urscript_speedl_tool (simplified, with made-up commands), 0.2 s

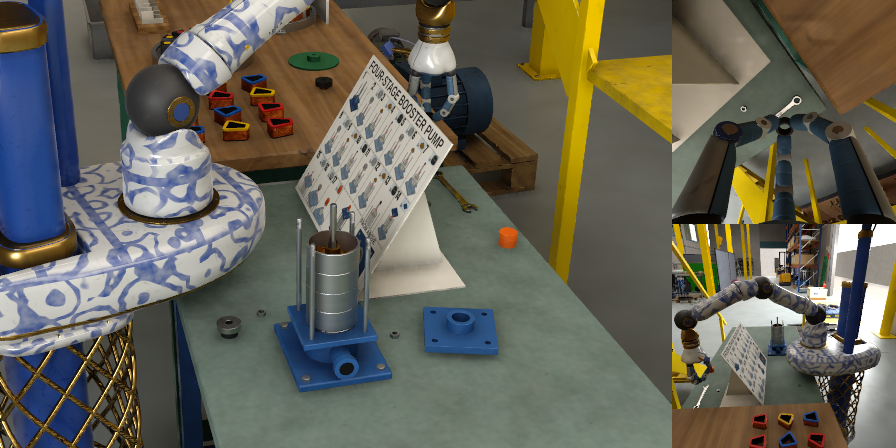R 192 812 1985, -1 100 0, 81 0 59, 15, tips 0 -15 146, 14 8 146, -14 8 146. Base. Camera 958, 1 47 88, 100 -2 0

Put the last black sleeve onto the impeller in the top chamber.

speedl(in_tool([-0.055, -0.016, -0.229, -0.02, 0.01, 0.09]), a=5)
rq_move(254)
set_thumb([0.000, 0.000, 0.000])
set_index([0.000, 0.000, 0.000])
set_middle([0.000, 0.000, 0.000])
set_base([0.000, 0.000, 0.00])
